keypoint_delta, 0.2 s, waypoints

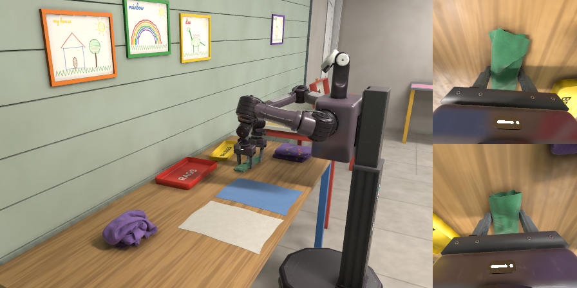R 219 691 1874, -8 99 -13, 86 0 -52, 62. L 159 691 1775, 8 99 13, -86 0 52, 60. Base. Camera 1486, 0 31 95, 100 0 0

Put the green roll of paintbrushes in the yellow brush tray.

R499500500505501498497501503 L500499499504501498496501503 B500500500
